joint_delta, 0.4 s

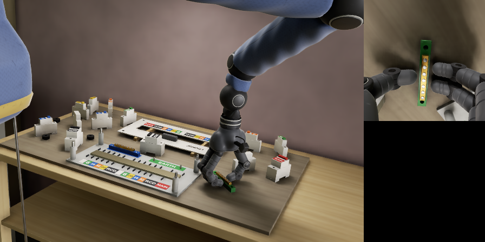R joints 86 70 -117 110 -61 -12 -10, 573 -515 17, 0 0 -100, -74 68 0, 22, tips 0 -23 158, 15 21 160, -15 21 160. Torso joints 868. Base. Camera -532 -772 598, 89 32 -33, 37 -93 8

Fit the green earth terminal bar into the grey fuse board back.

R500499500499500500500493t500506500i500495500m500495500 B500500500
